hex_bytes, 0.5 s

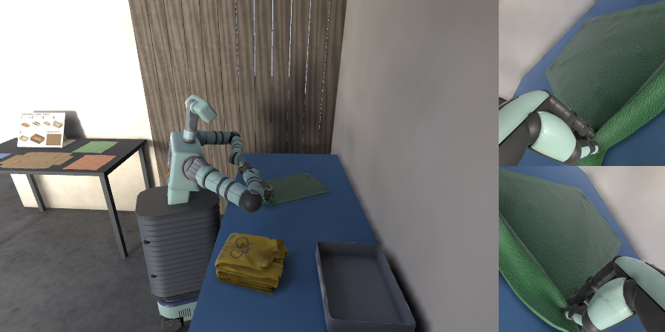R 83 826 1335, 3 100 1, 88 -3 47, 0, tips 13 28 104, 18 38 104, 3 39 106. L 13 824 1533, 3 100 2, -96 3 -28, 0, tips 13 -28 105, 18 -40 105, 3 -42 105. Base. Camera 848, -1 42 91, 100 2 0

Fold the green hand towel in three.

7E893F61792282E7FEFFF80880E8008008008008008008007D56C461E6E18257FFFFF800800800800800800800800800800800800
